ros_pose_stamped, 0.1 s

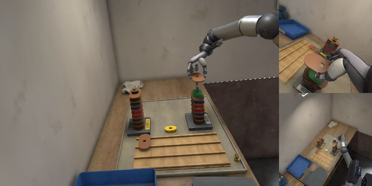R 411 -523 255, 10 40 -91, 97 -25 0, 32, tips 13 8 105, 13 69 105, 5 37 55, -8 35 49. Base. Camera 838 439 622, -15 -91 -38, -97 20 -11
pose: {position: {x: 0.4107, y: -0.5228, z: 0.2547}, orientation: {x: -0.774, y: -0.598, z: -0.166, w: 0.129}}
gripper: {position: 0.0318}
thumb: {thumb_x: 0.0126, thumb_y: 0.0084, thumb_z: 0.1045}
index: {index_x: 0.0130, index_y: 0.0688, index_z: 0.1052}
middle: {middle_x: 0.0052, middle_y: 0.0367, middle_z: 0.0548}
ring: {ring_x: -0.0083, ring_y: 0.0348, ring_z: 0.0488}
base: {forward: 0.0000, left: 0.0000, turn_left: 0.000}

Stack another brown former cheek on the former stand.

pose: {position: {x: 0.4097, y: -0.5300, z: 0.2497}, orientation: {x: -0.774, y: -0.598, z: -0.165, w: 0.127}}
gripper: {position: 0.0168}
thumb: {thumb_x: 0.0131, thumb_y: 0.0150, thumb_z: 0.1040}
index: {index_x: 0.0135, index_y: 0.0631, index_z: 0.1053}
middle: {middle_x: 0.0052, middle_y: 0.0366, middle_z: 0.0555}
ring: {ring_x: -0.0083, ring_y: 0.0344, ring_z: 0.0493}
